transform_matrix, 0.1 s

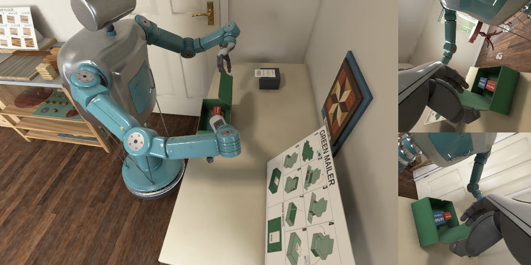R 568 -190 928, 13 51 -85, -59 73 35, 47, tips 15 16 124, 21 78 125, 4 77 126. L 521 224 928, 25 -48 -84, 40 84 -36, 46, tips 15 -16 125, 21 -78 125, 4 -78 126. Base. Camera 665 -751 1561, -22 63 -74, 97 23 -10
right matrix: -0.797 -0.590 0.131 0.568 -0.457 0.730 0.509 -0.190 -0.396 0.346 -0.851 0.928; gripper: 0.047; thumb: 0.015 0.016 0.124; index: 0.021 0.078 0.125; middle: 0.004 0.077 0.126
left matrix: -0.884 0.398 0.245 0.521 0.248 0.844 -0.476 0.224 -0.397 -0.359 -0.845 0.928; gripper: 0.046; thumb: 0.015 -0.016 0.125; index: 0.021 -0.078 0.125; middle: 0.004 -0.078 0.126
base: 0.000 0.000 0.000

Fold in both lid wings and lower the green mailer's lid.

right matrix: -0.797 -0.589 0.133 0.569 -0.458 0.734 0.501 -0.189 -0.392 0.339 -0.855 0.927; thumb: 0.015 0.016 0.125; index: 0.021 0.077 0.126
left matrix: -0.884 0.399 0.245 0.521 0.248 0.844 -0.476 0.223 -0.397 -0.360 -0.844 0.929; thumb: 0.016 -0.016 0.125; index: 0.021 -0.077 0.126
